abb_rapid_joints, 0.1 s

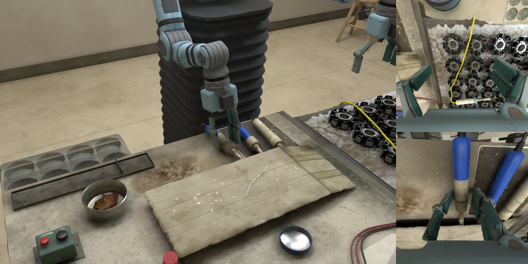R joints 26 1 85 5 -97 -1, 478 -207 32, 23 6 -97, -3 100 5, 46. L joints 66 0 44 0 -111 0, 553 212 186, 0 0 -100, 0 100 0, 120. Torso joints 343. Camera 1188 -651 627, -73 37 -57, 45 89 0
T_ROB_R: MoveAbsJ [25.6,1.5,85.0,4.8,-97.2,-0.5], vmax, fine, tool0;
T_ROB_R: g_MoveTo 45.7;
T_ROB_L: MoveAbsJ [66.4,0.0,44.2,0.0,-110.6,0.0], vmax, fine, tool0;
T_ROB_L: g_MoveTo 120.0;
Set_torso [342.6];

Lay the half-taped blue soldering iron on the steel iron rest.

T_ROB_R: MoveAbsJ [25.2,1.5,84.0,4.8,-95.6,-0.6], vmax, fine, tool0;
T_ROB_L: MoveAbsJ [66.4,0.0,44.1,0.0,-110.6,0.0], vmax, fine, tool0;
